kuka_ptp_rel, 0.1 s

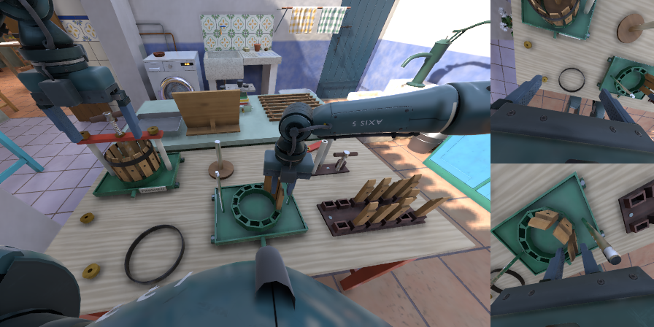R joints 107 23 -109 105 -78 74 -102, 409 -56 141, -1 -1 -100, -1 -100 1, 31. L joints 146 67 -124 110 -64 103 -125, 369 337 319, -2 1 -100, 26 -96 -1, 110. Torso joints 336. Base. Head 7 43. Camera 112 10 509, 73 9 -68, 12 -99 0

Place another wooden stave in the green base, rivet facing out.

R: PTP_REL {A1 0.96, A2 0.25, A3 0.91, A4 -0.03, A5 1.14, A6 1.14, A7 -0.30}
